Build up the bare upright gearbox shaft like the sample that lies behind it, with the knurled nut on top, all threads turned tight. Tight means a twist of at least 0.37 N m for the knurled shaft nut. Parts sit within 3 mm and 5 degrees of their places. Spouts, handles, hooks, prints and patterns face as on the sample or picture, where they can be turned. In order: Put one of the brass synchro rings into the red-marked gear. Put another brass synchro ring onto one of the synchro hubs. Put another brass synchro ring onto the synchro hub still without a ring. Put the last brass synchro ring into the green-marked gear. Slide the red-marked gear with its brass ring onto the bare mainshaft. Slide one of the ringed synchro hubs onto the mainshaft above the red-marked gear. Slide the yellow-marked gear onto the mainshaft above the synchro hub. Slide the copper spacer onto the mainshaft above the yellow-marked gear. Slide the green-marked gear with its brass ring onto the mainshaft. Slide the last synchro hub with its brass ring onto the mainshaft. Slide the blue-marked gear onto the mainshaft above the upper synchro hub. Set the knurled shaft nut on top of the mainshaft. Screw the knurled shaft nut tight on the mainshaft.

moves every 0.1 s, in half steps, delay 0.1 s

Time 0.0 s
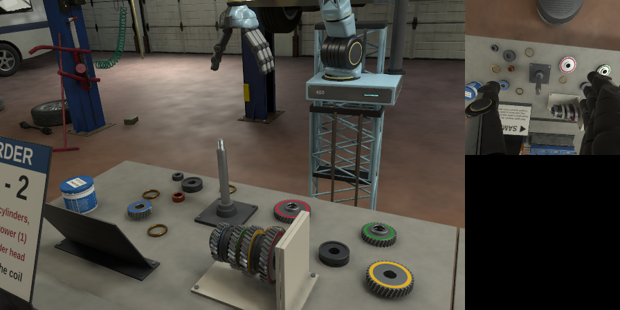C523 R502558561500600500590500456152t500408676i530590678m500590678r470590678e576455643

hold
Ri500503499r500503499
Ri500513494r500513494
Ri500520490r500520490
Ri500527483r500527483
Ri500521485r500521485
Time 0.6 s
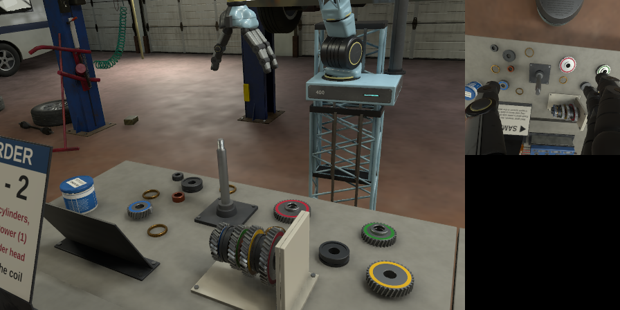C523 R502558561500600500590500456152t500408676i530606671m500590678r470606671e576455643

Ri500513489r500513489
Ri500507494r500507494
hold
hold
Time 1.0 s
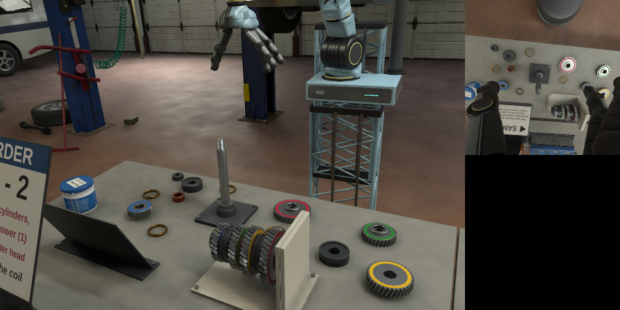C523 R502558561500600500590500456152t500407676i530625657m500590678r470625657e576455643

R499510502t500504500m500497500
R495526504t500507500m500493500
R489552508500498500500t500510500m500490500
R483578511t500510499m500490499
R479596514500498500500t500509499m500490499
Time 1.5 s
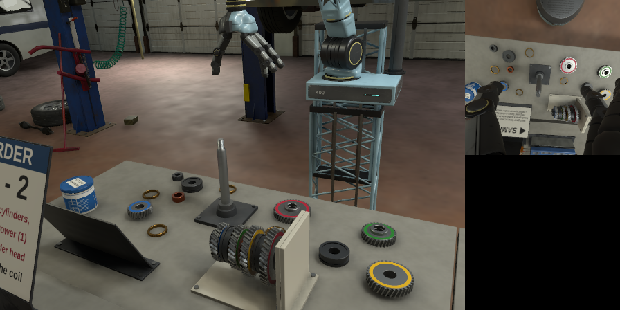C523 R501564562501600500590500456145t500415676i530625657m500583679r470625656e574456642

R478606515500498500500t500508500m500490500
R478608515t500507500m500490500
R480610516499498502500t500506500m500490500
R480610516499496502500t500507500m500489500
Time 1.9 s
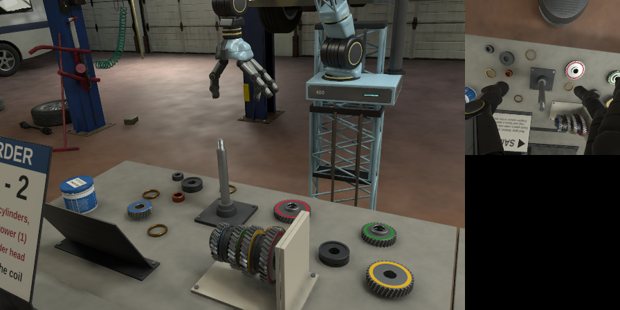C523 R496585565501600500590499457121t500425676i530625657m500570678r470625657e566460637

R478608515t500507500m500489500
R477608517499498502500t500508499m500489500
R478610515499498502500t500509499m500489500
R480610516499496502500t500509500m500489498
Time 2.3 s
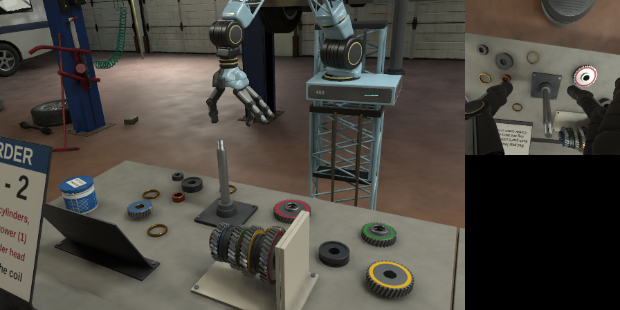C523 R492607568501600500591500459100t500433676i530625657m500556678r470625657e556466631

R478610515t500509500m500495500
R477610517500498500500t500509500m500495497
R479610518500498500500t500509500m500496497
R480610516499496502500t500509499m500497497
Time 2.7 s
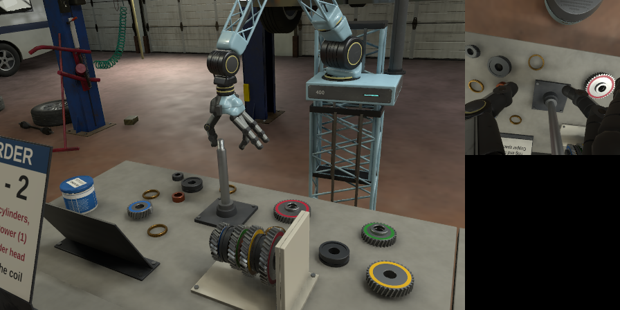C523 R487630571501600500592500461080t500443676i530625657m500547677r470625657e544476625

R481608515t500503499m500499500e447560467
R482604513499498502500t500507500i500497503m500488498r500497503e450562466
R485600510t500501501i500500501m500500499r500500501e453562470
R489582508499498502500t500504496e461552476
